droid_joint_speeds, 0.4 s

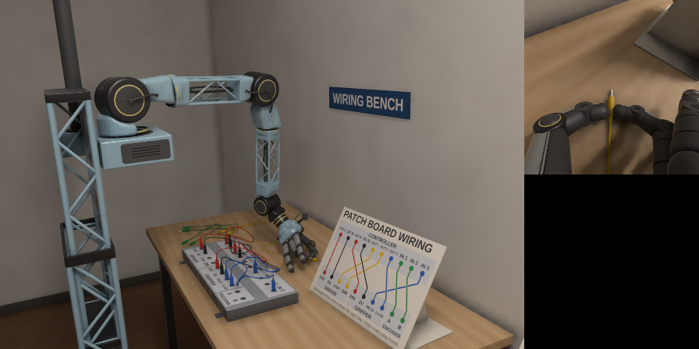R joints -10 86 6 94 -105 53 -104, 685 -31 9, 34 -65 -68, -81 -57 14, 5, tips 0 -16 157, 30 118 163, 0 12 160, -30 121 159. Torso joints 822. Base. Camera -149 -1488 765, 39 89 -24, 91 -41 -5

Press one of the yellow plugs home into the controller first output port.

[0.00, -0.05, 0.00, 0.05, 0.00, 0.00, 0.01, 1.00, 0.000, 0.004, -0.001, 0.000, -0.030, 0.018, 0.000, -0.007, -0.003, 0.000, -0.016, 0.011, 0.000, 0.000, 0.000, 0.000]
